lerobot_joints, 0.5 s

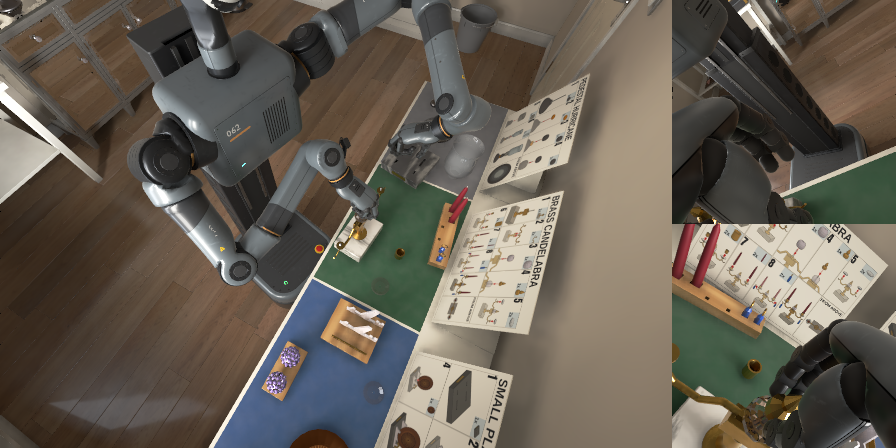R joints 35 14 -71 125 1 -106 74, 379 102 198, 1 2 -100, 98 18 1, 19, tips 16 28 123, 25 63 125, 6 64 125, -13 42 57. L joints 102 94 -106 120 137 -92 -118, 378 302 269, -1 1 -100, 90 43 -1, 45, tips 17 -16 124, 26 -77 125, 6 -78 125, -13 -40 67. Torso joints 684. Base. Camera 627 -284 996, -30 33 -89, 74 67 0
{"right_j1.pos": 35.2, "right_j2.pos": 14.4, "right_j3.pos": -71.3, "right_j4.pos": 124.8, "right_j5.pos": 1.4, "right_j6.pos": -106.4, "right_j7.pos": 74.3, "right_grip.pos": 19, "right_thumb_x.pos": 15.5, "right_thumb_y.pos": 28.3, "right_thumb_z.pos": 123.4, "right_index_x.pos": 25.0, "right_index_y.pos": 63.3, "right_index_z.pos": 125.1, "right_middle_x.pos": 5.6, "right_middle_y.pos": 63.6, "right_middle_z.pos": 124.8, "right_ring_x.pos": -13.5, "right_ring_y.pos": 42.2, "right_ring_z.pos": 56.7, "left_j1.pos": 102.4, "left_j2.pos": 93.9, "left_j3.pos": -106.0, "left_j4.pos": 119.7, "left_j5.pos": 136.9, "left_j6.pos": -91.5, "left_j7.pos": -118.5, "left_grip.pos": 47, "left_thumb_x.pos": 16.7, "left_thumb_y.pos": -15.7, "left_thumb_z.pos": 123.9, "left_index_x.pos": 26.3, "left_index_y.pos": -77.3, "left_index_z.pos": 124.7, "left_middle_x.pos": 5.6, "left_middle_y.pos": -78.0, "left_middle_z.pos": 124.7, "left_ring_x.pos": -13.1, "left_ring_y.pos": -40.5, "left_ring_z.pos": 66.6, "t1.pos": 684.0, "forward.pos": 0.0, "left.pos": 0.0, "turn_left.pos": 0.0}

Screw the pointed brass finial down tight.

{"right_j1.pos": 37.5, "right_j2.pos": 27.5, "right_j3.pos": -65.6, "right_j4.pos": 131.0, "right_j5.pos": 23.1, "right_j6.pos": -82.7, "right_j7.pos": 43.2, "right_grip.pos": 26, "right_thumb_x.pos": 15.6, "right_thumb_y.pos": 24.8, "right_thumb_z.pos": 123.5, "right_index_x.pos": 25.1, "right_index_y.pos": 66.5, "right_index_z.pos": 125.0, "right_middle_x.pos": 5.6, "right_middle_y.pos": 66.7, "right_middle_z.pos": 125.0, "right_ring_x.pos": -13.4, "right_ring_y.pos": 42.2, "right_ring_z.pos": 56.7, "left_j1.pos": 102.2, "left_j2.pos": 93.8, "left_j3.pos": -106.1, "left_j4.pos": 119.6, "left_j5.pos": 136.8, "left_j6.pos": -91.4, "left_j7.pos": -118.6, "left_grip.pos": 48, "left_thumb_x.pos": 16.6, "left_thumb_y.pos": -15.8, "left_thumb_z.pos": 123.9, "left_index_x.pos": 25.9, "left_index_y.pos": -77.6, "left_index_z.pos": 124.7, "left_middle_x.pos": 5.6, "left_middle_y.pos": -78.0, "left_middle_z.pos": 124.7, "left_ring_x.pos": -13.2, "left_ring_y.pos": -40.6, "left_ring_z.pos": 66.2, "t1.pos": 685.4, "forward.pos": 0.0, "left.pos": 0.0, "turn_left.pos": 0.0}
